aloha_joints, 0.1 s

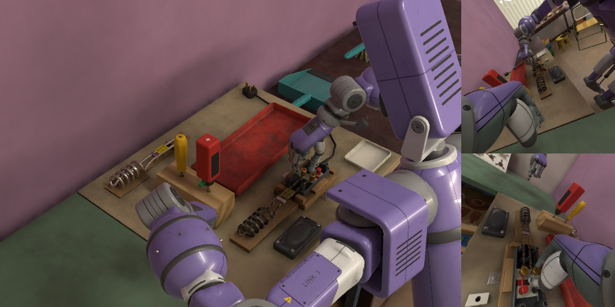R joints 112 50 -88 121 85 -53 -2, 434 -50 902, -1 -1 -100, 31 95 -1, 7, tips 19 31 124, 16 64 125, 6 43 73, -10 41 65. L joints 109 106 -73 119 126 -73 -59, 329 359 982, 0 0 -100, -36 93 0, 0, tips 21 -44 80, 17 -46 124, 6 -44 75, -10 -40 66. Torso joints 375. Base. Camera -335 856 1926, 58 -50 -64, -63 -77 2
[1.904, 1.851, -1.282, 2.075, 2.208, -1.273, -1.031, 0.00, 0.021, -0.044, 0.080, 0.017, -0.046, 0.124, 0.006, -0.044, 0.075, -0.010, -0.040, 0.066, 1.956, 0.879, -1.535, 2.112, 1.477, -0.918, -0.031, 0.08, 0.019, 0.031, 0.124, 0.016, 0.064, 0.125, 0.006, 0.043, 0.073, -0.010, 0.041, 0.065, 0.375, 0.000, 0.000, 0.000]

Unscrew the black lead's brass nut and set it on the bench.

[1.906, 1.850, -1.277, 2.075, 2.208, -1.277, -1.028, 0.00, 0.021, -0.044, 0.080, 0.017, -0.047, 0.125, 0.006, -0.044, 0.075, -0.010, -0.040, 0.067, 1.971, 0.892, -1.561, 2.235, 1.158, -0.966, 0.517, 0.10, 0.017, 0.029, 0.124, 0.016, 0.064, 0.125, 0.006, 0.044, 0.074, -0.010, 0.041, 0.066, 0.374, 0.000, 0.000, 0.000]
